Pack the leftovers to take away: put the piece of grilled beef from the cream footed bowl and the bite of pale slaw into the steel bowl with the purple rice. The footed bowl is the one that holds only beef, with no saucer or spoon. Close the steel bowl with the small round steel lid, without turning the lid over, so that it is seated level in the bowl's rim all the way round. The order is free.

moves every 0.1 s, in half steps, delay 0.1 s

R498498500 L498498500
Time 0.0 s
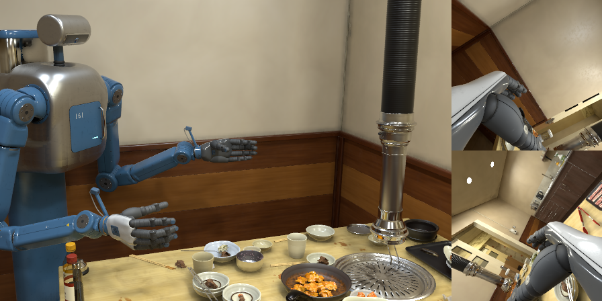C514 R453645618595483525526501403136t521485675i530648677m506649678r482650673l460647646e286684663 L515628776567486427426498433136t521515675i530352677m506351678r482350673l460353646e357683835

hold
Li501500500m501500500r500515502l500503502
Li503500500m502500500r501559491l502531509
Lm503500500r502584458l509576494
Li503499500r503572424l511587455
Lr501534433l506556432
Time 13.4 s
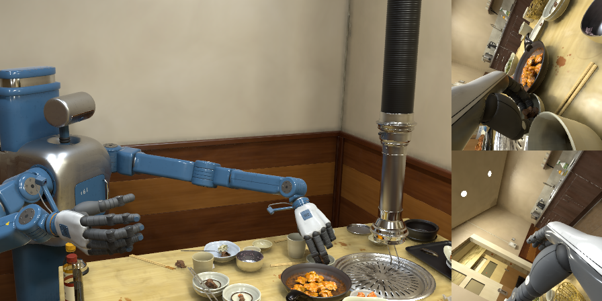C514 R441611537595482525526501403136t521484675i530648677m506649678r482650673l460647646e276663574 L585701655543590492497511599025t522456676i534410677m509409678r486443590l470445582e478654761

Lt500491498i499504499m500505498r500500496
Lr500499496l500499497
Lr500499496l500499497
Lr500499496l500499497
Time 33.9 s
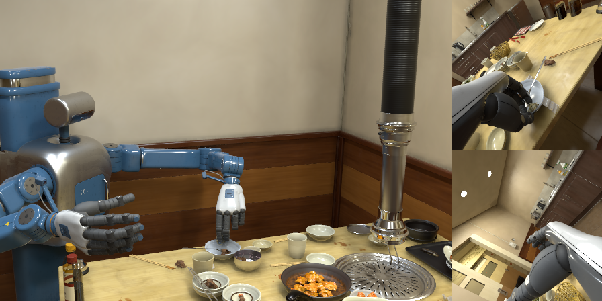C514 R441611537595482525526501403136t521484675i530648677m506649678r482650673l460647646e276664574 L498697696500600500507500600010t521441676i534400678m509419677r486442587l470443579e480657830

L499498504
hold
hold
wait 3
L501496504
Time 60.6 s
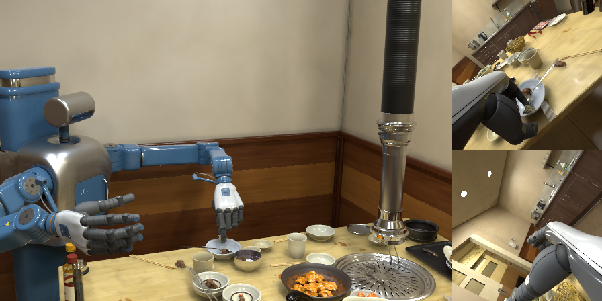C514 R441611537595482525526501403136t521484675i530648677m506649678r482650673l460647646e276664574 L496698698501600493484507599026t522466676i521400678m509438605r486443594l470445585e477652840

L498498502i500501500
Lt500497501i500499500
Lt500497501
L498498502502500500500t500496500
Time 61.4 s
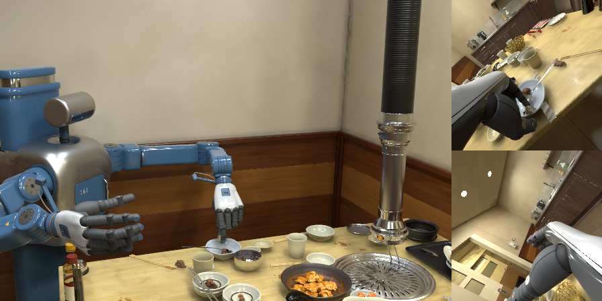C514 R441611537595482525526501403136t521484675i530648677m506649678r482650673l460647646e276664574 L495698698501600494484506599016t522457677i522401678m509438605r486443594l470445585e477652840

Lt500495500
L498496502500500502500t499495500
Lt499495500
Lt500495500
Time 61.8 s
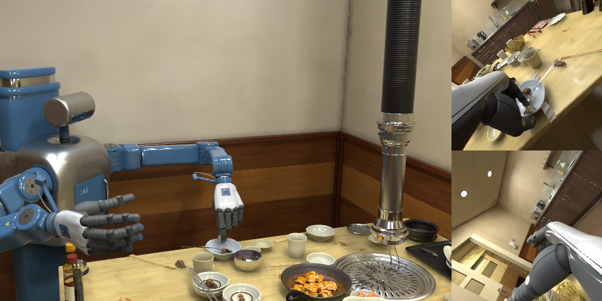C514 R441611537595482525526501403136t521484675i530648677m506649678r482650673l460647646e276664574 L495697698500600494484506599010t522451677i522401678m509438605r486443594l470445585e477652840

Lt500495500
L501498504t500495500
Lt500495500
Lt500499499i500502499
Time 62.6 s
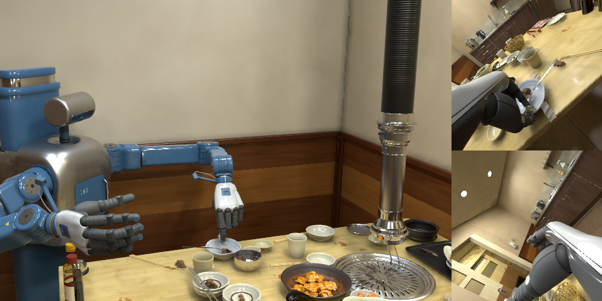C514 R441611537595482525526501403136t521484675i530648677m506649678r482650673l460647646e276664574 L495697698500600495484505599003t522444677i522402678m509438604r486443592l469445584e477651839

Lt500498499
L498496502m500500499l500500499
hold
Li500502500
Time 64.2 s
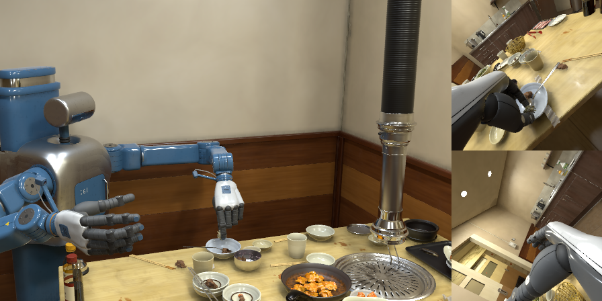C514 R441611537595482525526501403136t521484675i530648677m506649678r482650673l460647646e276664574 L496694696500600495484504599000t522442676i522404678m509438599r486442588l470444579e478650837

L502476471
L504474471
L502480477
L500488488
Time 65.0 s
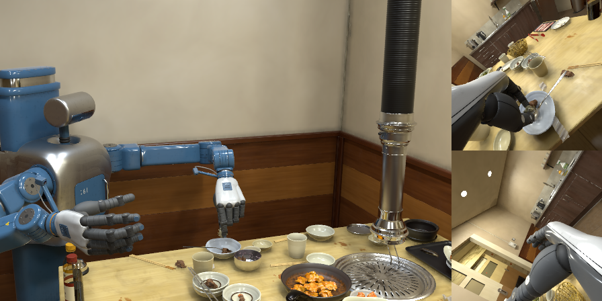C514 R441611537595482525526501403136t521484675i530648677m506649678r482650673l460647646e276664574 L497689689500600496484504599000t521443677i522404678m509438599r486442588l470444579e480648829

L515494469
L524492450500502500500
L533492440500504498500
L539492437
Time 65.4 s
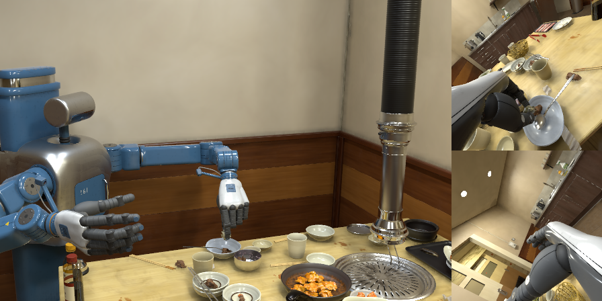C514 R441612537595482525526501403136t521484675i530648677m506649678r482650673l460647646e276664574 L501688680499600496486504599000t521443677i522404678m509438599r486442588l470444579e482647822

L543494440498504498500
L550496445498504498500e507502428
L557500452498504498500e504502435
L554500459e502504439
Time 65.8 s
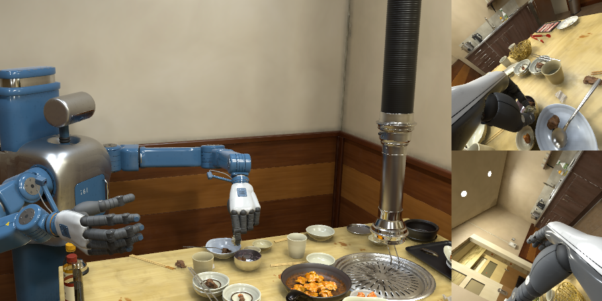C514 R441611537595482525526501403136t521484675i530648677m506649678r482650673l460647646e276664574 L511688667499600496490504599000t521443677i522404678m509438599r486442588l470444579e484647807

L547502466497502496500e502508447
L535500476e502508459
L524500486e500506472
L513500494498500498500e499504484
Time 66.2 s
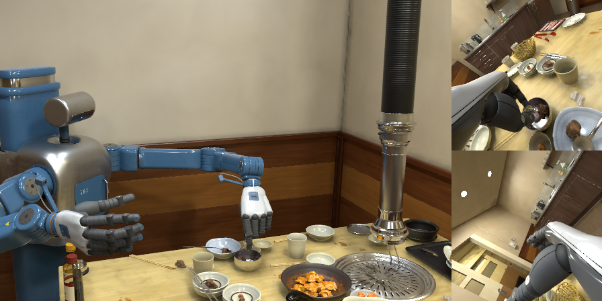C514 R441612537595482525526501403136t521484675i530648677m506649678r482650673l460647646e276664574 L520689660499600496491504600000t521443677i522404678m509438599r486442588l470444579e484648796

hold
hold
hold
L499512504500500498500
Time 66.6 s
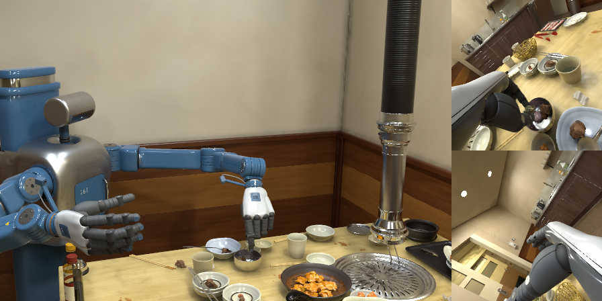C514 R441611537595482525526501403136t521484675i530648677m506649678r482650673l460647646e276664574 L521689659500600495492505600000t521443677i522404678m509438599r486442588l470444579e484648794

L497528507
L497532507498498498500
L497524505
L496518503
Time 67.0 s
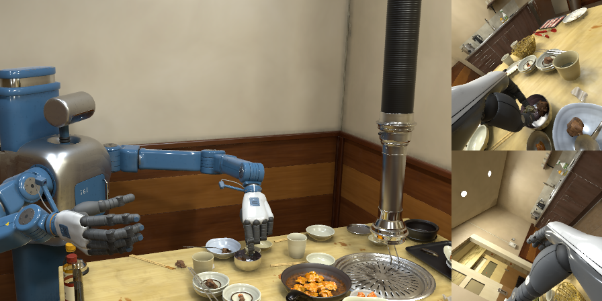C514 R441612537595482525526501403136t521484675i530648677m506649678r482650673l460647646e276664574 L521694660501600494491506599000t521443677i522404678m509438599r486442588l470444579e484650796

L498514502
L498508502
hold
L498498502
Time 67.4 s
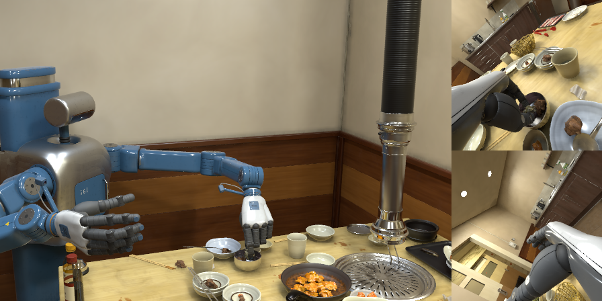C514 R441611537595482525526501403136t521484675i530648677m506649678r482650673l460647646e276664574 L521697660501600494491506599000t521443677i522404678m509438599r486442588l470444579e484652797

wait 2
Lt500499500i500501500
Lt500501500i500499500
hold
Lt500501500i500499500
Lt500501500i500499500
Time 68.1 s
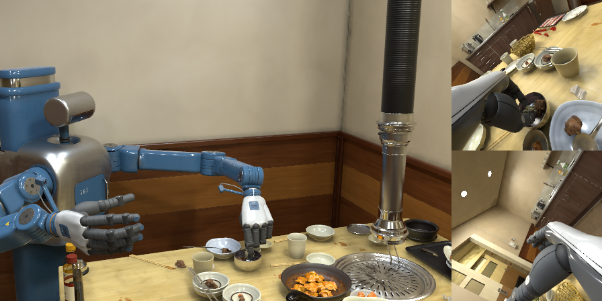C514 R441611537595482525526501403136t521484675i530648677m506649678r482650673l460647646e276664574 L521697660501600494491506599002t521444677i522403678m509438599r486442588l470444579e484652797

Lt500501500i500499500
L500498502
L500498500t500501500
Li500501500
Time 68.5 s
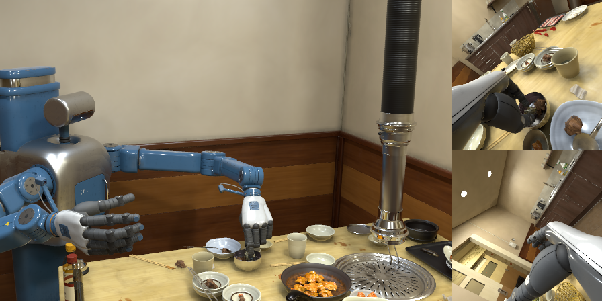C514 R441611537595482525526501403136t521484675i530648677m506649678r482650673l460647646e276664574 L521697660501600494491506599003t521445677i522402678m509438599r486442588l470444579e484652797

L498498498t500504500m500500503r500500503l500500502
Lt500508500
L500496498t500511500r500501504l500501503
Li499502500m499500503r500500503l500500502
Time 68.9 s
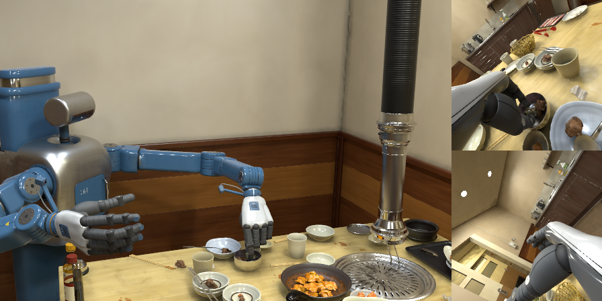C514 R441611537595482525526501403136t521484675i530648677m506649678r482650673l460647646e276664574 L521698659501600494491506599008t521450677i522403678m509438601r486442590l469444581e484653796

L500498498i499503500m499500503r500500503l500500503
Li500503500m499500503r500500502l501500502
Li500504500
Li500504500
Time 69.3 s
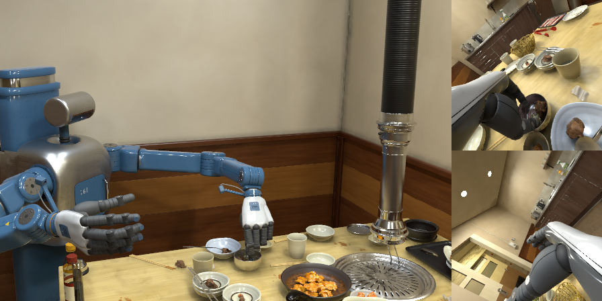C514 R441611537595482525526501403136t521484675i530648677m506649678r482650673l460647646e276664574 L521698659501600494491506599013t521456677i521405678m509439604r486442593l470444584e484653795

Li500504500
Li500504500
hold
L498494502t500502500i500502500
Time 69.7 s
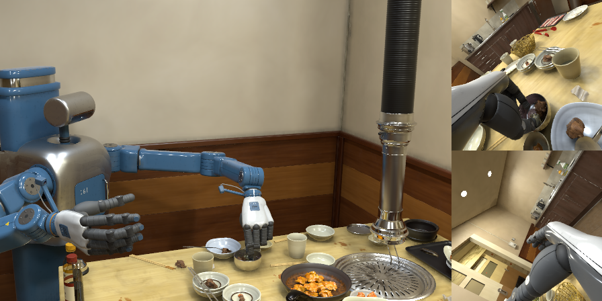C514 R441611537595482525526501403136t521484675i530648677m506649678r482650673l460647646e276664574 L521697659501600494491506599011t521456677i522409678m509439604r486443594l470444584e484653795

L498476502t501502500
L500456502t500504500i500499500
L505442505t500505500i500495500m499500501e502470488
L512442512502500498500t500508500i501492500
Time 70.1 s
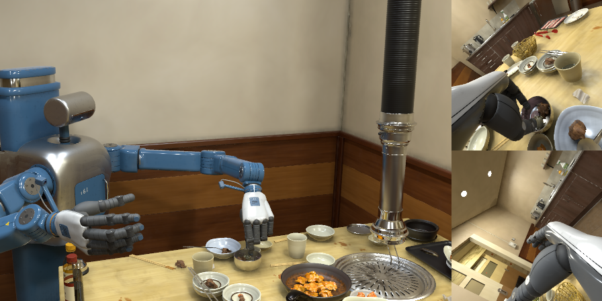C514 R441611537595482525526501403136t521484675i530648677m506649678r482650673l460647646e276664574 L521692659501600494491506599014t521459677i522409678m508438605r486443594l470444584e484651795

L537452529503498491500t500510500i500489500
L564468545503496483500t500511500i500489500
L580480556505496481500t500511500i500489500
L582482558505496481500t500511500i500489500e499486516
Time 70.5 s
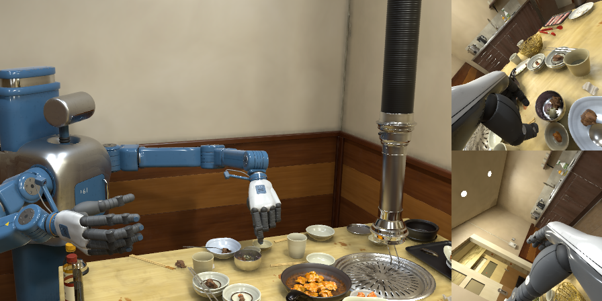C514 R441611537595482525526501403136t521484675i530648677m506649678r482650673l460647646e276664574 L532683665509599496490505599032t521470677i523397678m508438605r486443594l470444584e484645797

L584482558505494479500t500511500i499489500e497484521
L584480559505494479500t500512500i499489500e499486516
L582484560505494479500t500512500i499489500e499492516
L584488559504494477500t500512500i499489500m501500500e500498512
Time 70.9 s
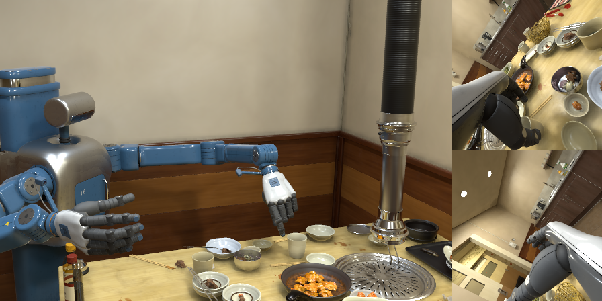C514 R441611537595482525526501403136t521484675i530648677m506649678r482650673l460647646e276664574 L551680678523597500486503599052t521484677i522383678m508438605r486443594l470444584e484641802

L582496560504496477500t500511500i499489500e502500510
L582500560505496479500t500511500i499489500e500504510
L583502562505494479500t500511500i500489500e500504510
L583508562504494477500t500509500i500491500e498508514
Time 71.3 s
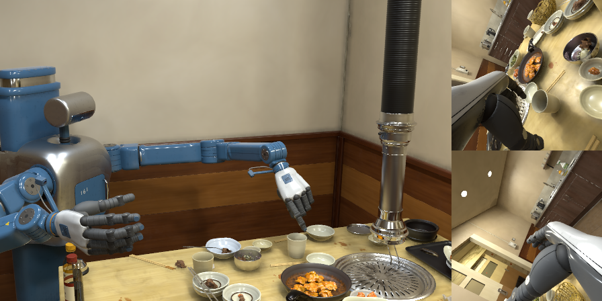C514 R441611537595482525526501403136t521484675i530648677m506649678r482650673l460647646e276664574 L570679690538593505483502599074t521499677i521368678m508438605r486443594l470444584e484641806

L583510562504494477500e500508510
L581512562504494477500i500499500
L581514562504494477500
L581514562504496477500
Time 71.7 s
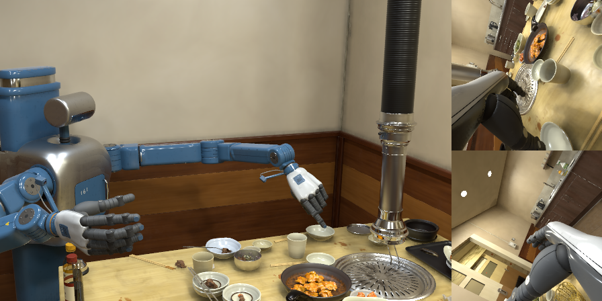C514 R441612537595482525526501403136t521484675i530648677m506649678r482650673l460647646e276664574 L589681703551585510479501598085t521506677i521361678m509438605r486443594l470444584e484642810

L581516564504496477500
L579518564504494477500e498516502
L577520565504494477500e502516498
L577520565504494475500e501522496
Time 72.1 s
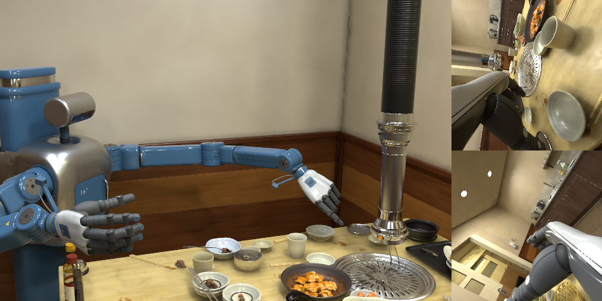C514 R441611537595482525526501403136t521484675i530648677m506649678r482650673l460647646e276664574 L607685717563576515476501597084t521506677i521362678m509438605r486443594l470444584e484645812

L577524565504496475500e501528492
L575526563504496477500e501528484
L566520556503496479500
L554516546503496481500
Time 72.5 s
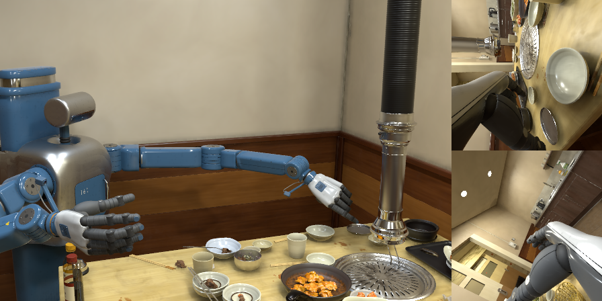C514 R441611537595482525526501403136t521484675i530648677m506649678r482650673l460647646e275664574 L625689731573565519473502596084t521506677i521362678m509438605r486443594l470444584e484649811

L538512533504496485500
L525508520502498489500
R496498503 L512502510
hold
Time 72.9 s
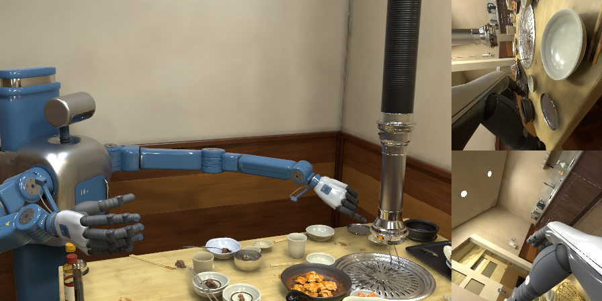C514 R441611537595482525526501403136t521484675i530648677m506649678r482650673l460647646e275664574 L633691737578559522471503596084t521506677i521362678m509438605r486443594l470444584e484652808

L496498501
hold
hold
hold
hold
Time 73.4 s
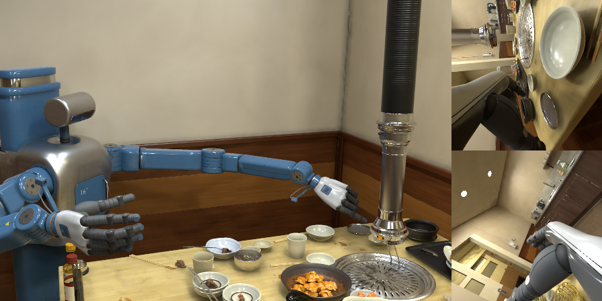C514 R441611537595482525526501403136t521484675i530648677m506649678r482650673l460647646e275664574 L634691737578558522471503596084t521506677i521362678m509438605r486443594l470444584e484653808

L494498501
hold
L496498503
hold
hold
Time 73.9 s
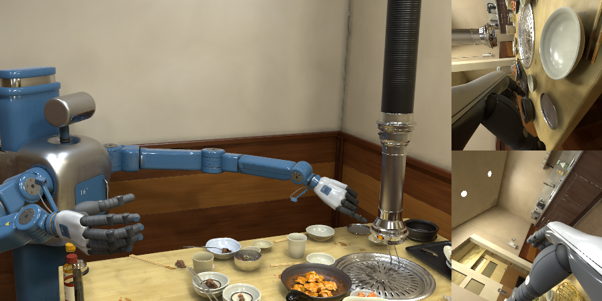C514 R441611537595482525526501403136t521484675i530648677m506649678r482650673l460647646e275664574 L633691737578558522471503596084t521506677i521362678m509438605r486443594l470444584e484653809

L506514501
L516528499
L522540497502500502500
L522540497504498501500
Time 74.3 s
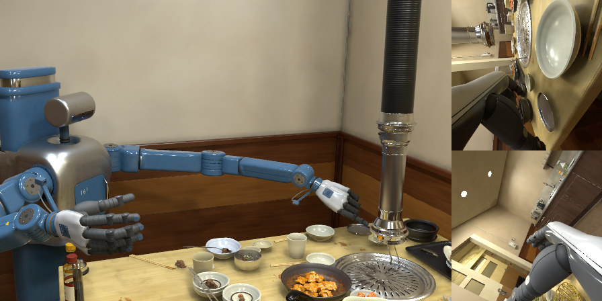C514 R441611537595482525526501403136t521484675i530648677m506649678r482650673l460647646e275664574 L636695736578559522471503596084t521506677i521362678m509438605r486443594l470444584e484654805

L514536498
L506528499
L500520502
L496518503
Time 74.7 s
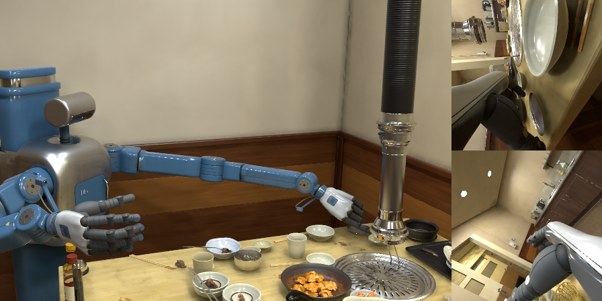C514 R441611537595482525526501403136t521484675i530648677m506649678r482650673l460647646e276664574 L640703736577559523471501596084t521506677i521362678m509438605r486443594l470444584e484658792

L494518503
L494516503
L494508503
hold
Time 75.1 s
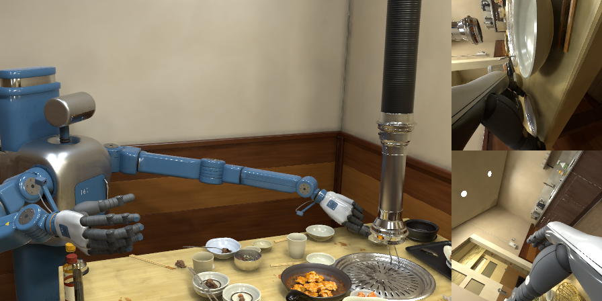C514 R441611537595482525526501403136t521484675i530648677m506649678r482650673l460647646e275664574 L640707736577559524470501596084t521506677i521362678m509438605r486443594l470444584e483660790

hold
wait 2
L490496504
hold
L491496506
